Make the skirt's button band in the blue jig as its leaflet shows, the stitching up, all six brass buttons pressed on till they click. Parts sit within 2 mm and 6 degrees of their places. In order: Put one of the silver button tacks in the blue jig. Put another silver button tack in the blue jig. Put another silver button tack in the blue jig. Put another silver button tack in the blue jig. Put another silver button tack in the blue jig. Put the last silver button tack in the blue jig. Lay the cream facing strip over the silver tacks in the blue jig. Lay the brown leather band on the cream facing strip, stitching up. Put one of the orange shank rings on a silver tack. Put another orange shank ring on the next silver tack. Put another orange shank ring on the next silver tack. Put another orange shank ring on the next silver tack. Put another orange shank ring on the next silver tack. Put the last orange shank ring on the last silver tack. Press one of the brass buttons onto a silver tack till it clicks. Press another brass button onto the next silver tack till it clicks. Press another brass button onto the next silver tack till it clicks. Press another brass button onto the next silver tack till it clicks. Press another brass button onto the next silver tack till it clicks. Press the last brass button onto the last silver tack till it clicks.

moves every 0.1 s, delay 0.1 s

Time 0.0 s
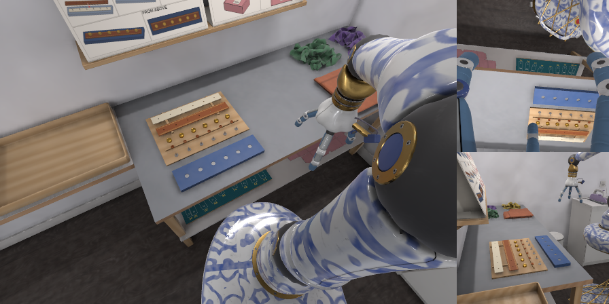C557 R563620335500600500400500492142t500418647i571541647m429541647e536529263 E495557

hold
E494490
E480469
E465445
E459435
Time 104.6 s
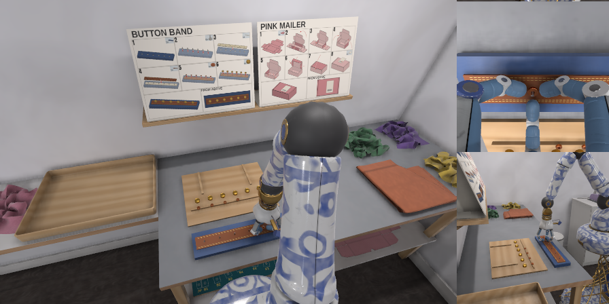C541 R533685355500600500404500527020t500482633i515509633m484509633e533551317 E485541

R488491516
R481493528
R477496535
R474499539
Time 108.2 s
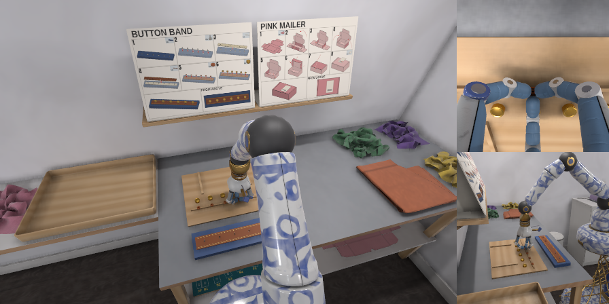C541 R510687389500600500404500527007t500489633i510506634m490506633e520566333 E485541

R501487495
R503479487t500502498i496498497m504499497
R506480476
R510487464
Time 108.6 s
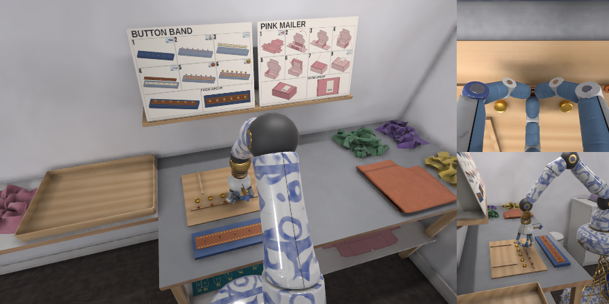C541 R511682386500600500404500527008t500488633i510505633m490506633e521562330 E485541

R512494455t500503498m504498497
R512498453i495497496m504497497
R512499454
R511500457
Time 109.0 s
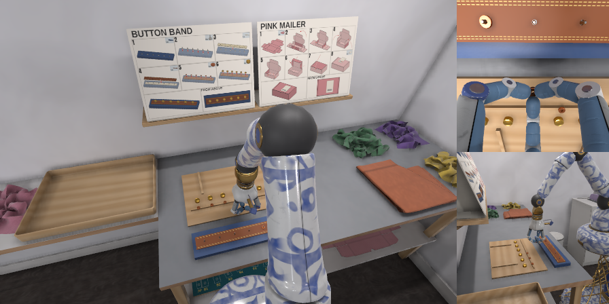C541 R515679369500600501404500527008t500488632i510505633m490506632e524552319 E485541

R509500464i495498497
R507500474i495498496
R504499484i495498497
R502500493t500502499i496498497m503498498
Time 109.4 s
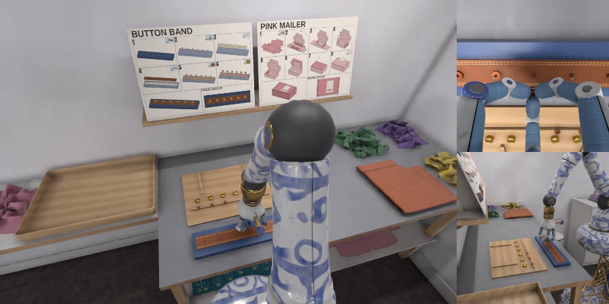C541 R519679354500600501404500527008t500488632i510505633m490506632e525547312 E485541

hold
hold
hold
R499503500
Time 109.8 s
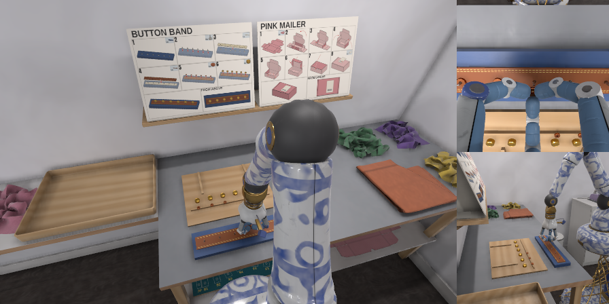C541 R520679352500600500404500527008t500488633i510505633m490506633e526546311 E485541

R499507500
R500508501
R500506500
R500504500
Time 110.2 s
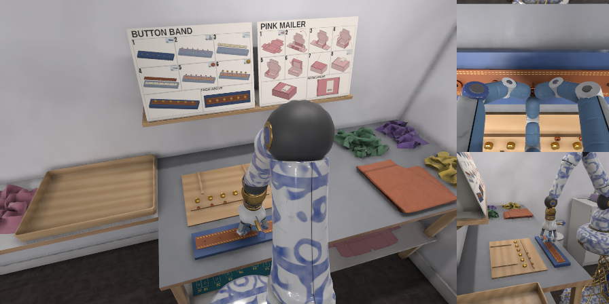C541 R519681352500600500404500527008t500488633i510505633m490506633e525548313 E485541

R500504500
R500505500
R500506500
R500505500
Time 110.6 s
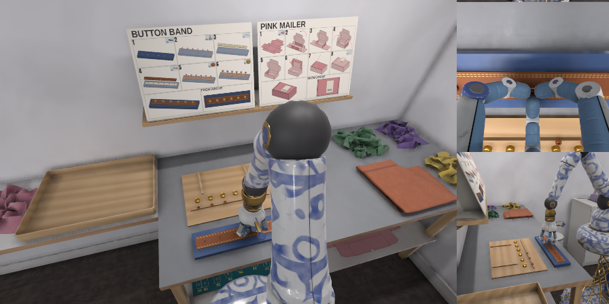C541 R519683352500600500404500527008t500488633i510505633m490506633e525549315 E485541

R500503500
hold
hold
R500500500
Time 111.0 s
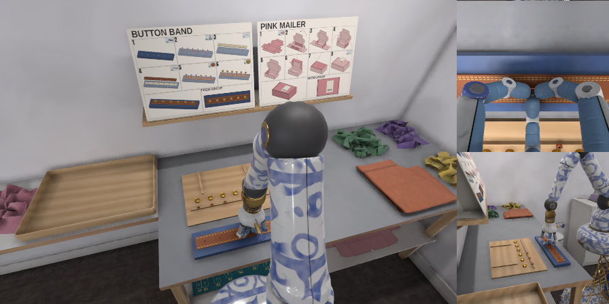C541 R519685352500600500404500527008t500488633i510505633m490506633e525550316 E485541

hold
Ri497498498m502499499
Rt500501500i499499500m501500500
Rt500499500i501500500m499500500
Rt500498500i501501500m499501500
Rt500497500i502501500m498501500
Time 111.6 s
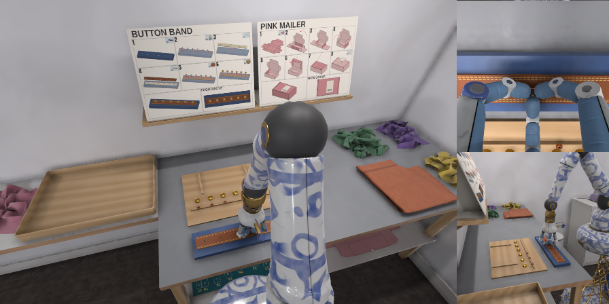C541 R519685352500600500404500527008t500488633i510505633m490506633e525550316 E485541

Rt500495500i506504500m495503500
Ri505503500
hold
hold
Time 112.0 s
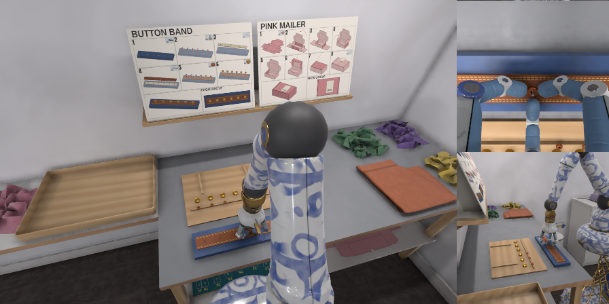C541 R519685352500600500404500527018t500483633i515508633m485508633e525550316 E485541

hold
R500499500
R500496500
R499492502
R492490511
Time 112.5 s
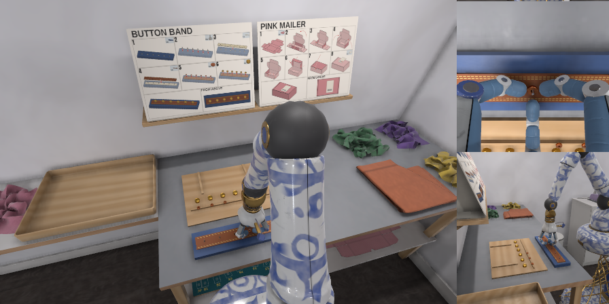C541 R519684352500600500404500527020t500482633i516509633m484509633e525549316 E485541

R485491522
R478495532
R475498537
R473500539e482516518
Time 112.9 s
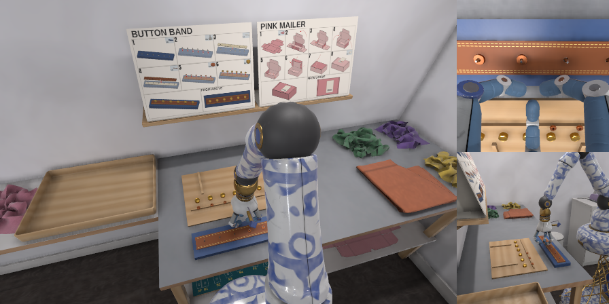C541 R512681362500600500404500527020t500482633i516509633m484509633e523550317 E485541

R473501539e482517518
R474501537
R477500534
R482500526
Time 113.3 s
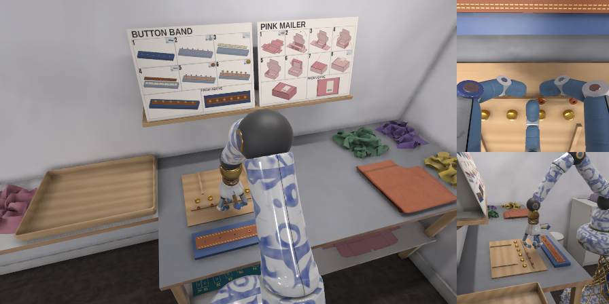C541 R501681378500600499404500527020t500482633i516509633m484509633e516558325 E485541

R488501518501500500500
R493501509
hold
R500500500
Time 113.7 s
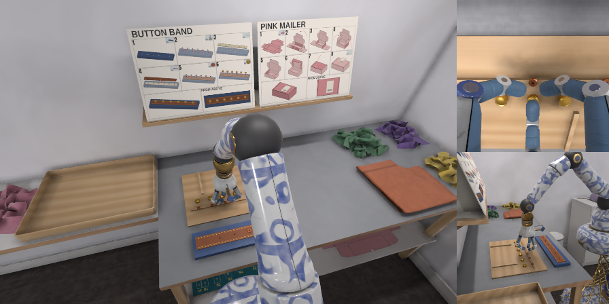C541 R497681385500600499404500527020t500482633i516509633m484509633e513563329 E485541

hold
R500501500
R500505500
R501510500
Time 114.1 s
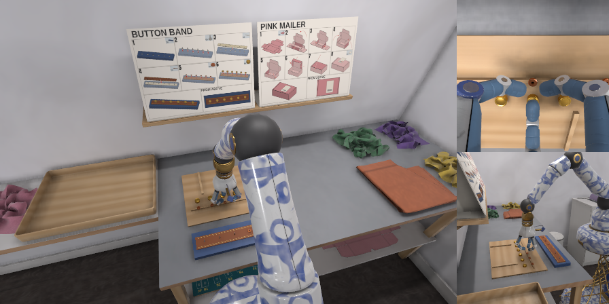C541 R496682385500600500404500527020t500482633i516509633m484509633e513563329 E485541

R501512501
R501511501
R500508500
R500505499
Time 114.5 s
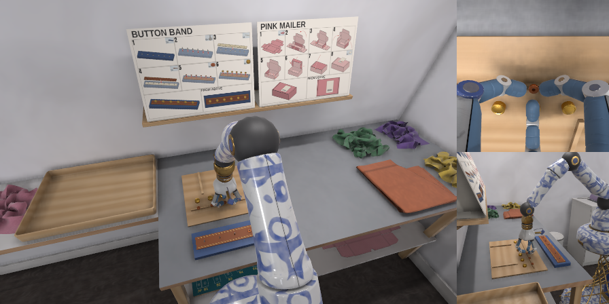C541 R497687385500600500404500527020t500482633i516509633m484509633e512565331 E485541

R500502500
R500501500
hold
hold
Rt500503500i497498500m503499500
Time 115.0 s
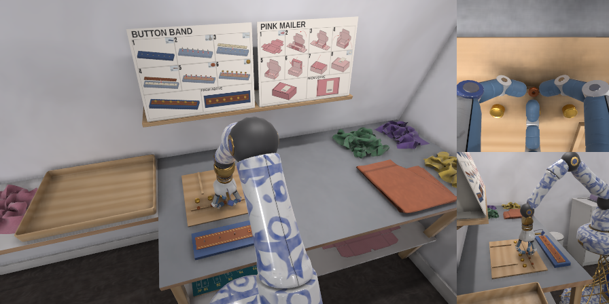C541 R497688385500600500404500527020t500482633i516509633m484509633e512566331 E485541

Rt500505500i495497500m505498500
Rt500505500
Rt500505500i495497499m504497500
Rt500504500i495497499m504497500
Rt500504500i495497500m504497500
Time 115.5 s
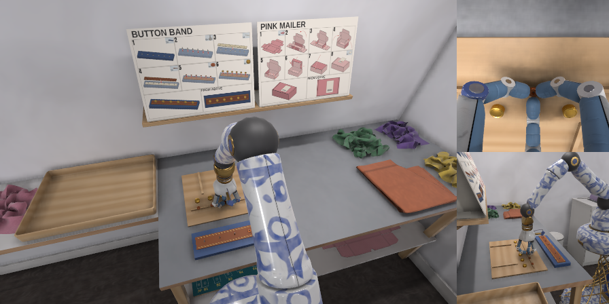C541 R497688385500600500404500527010t500488633i511506633m489507633e512566331 E485541

Rt500501499i498499499m502499499
Rt500503497i495498496m505497496
R500500500t500503496m505497495
R500496500
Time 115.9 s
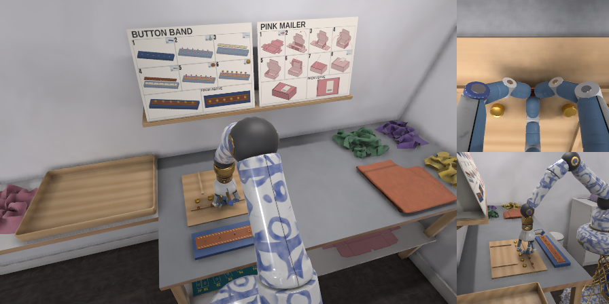C541 R497688385500600500404500527008t500488633i510505634m490506633e512566331 E485541

R501491499
R502483492t500503498
R505478482
R508483469
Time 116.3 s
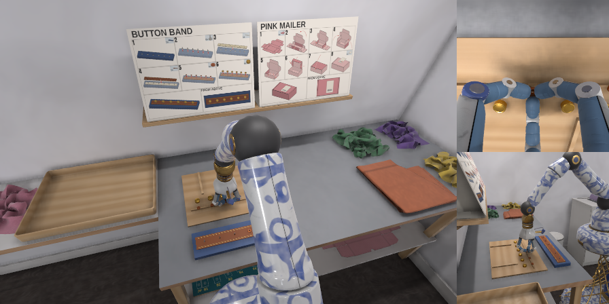C541 R497684384500600500404500527008t500488632i510506633m490506633e513563329 E485541

R511491459
R512497454
R512498453
R511499455
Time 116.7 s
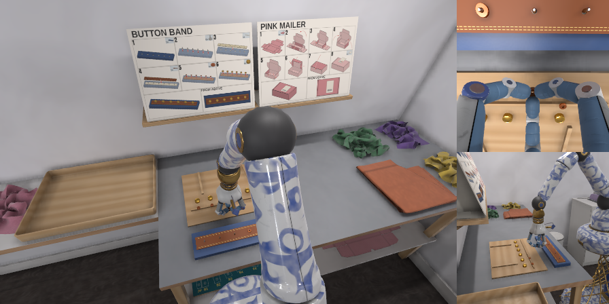C541 R501679368500600501404500527008t500488632i510506633m490506633e516553319 E485541

R511500459
R508500469
R506500479
R503500489
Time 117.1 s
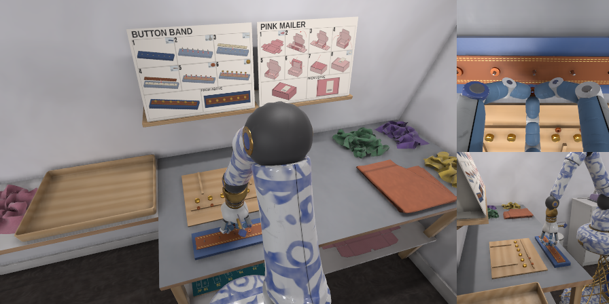C541 R505679352500600501404500527008t500488632i510506633m490506633e518547311 E485541

Ri496497496m505498496
hold
hold
R499504500
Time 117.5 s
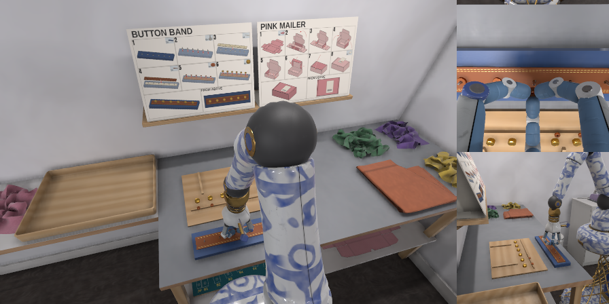C541 R506679349500600500404500527008t500488632i510505633m490506633e518546310 E485541

R499508500
R499508500
R500505500
R500504500
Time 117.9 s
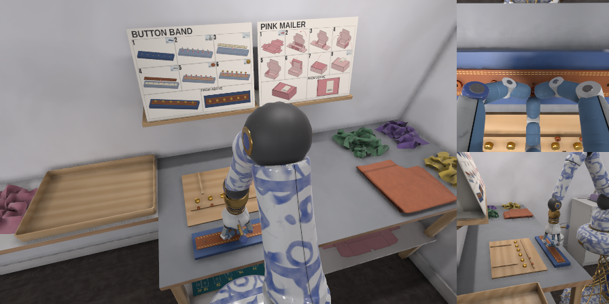C541 R506682349500600500404500527008t500488633i511505633m490506632e517548312 E485541

R500504500
R500505500
R500506500
R500505500m504497498
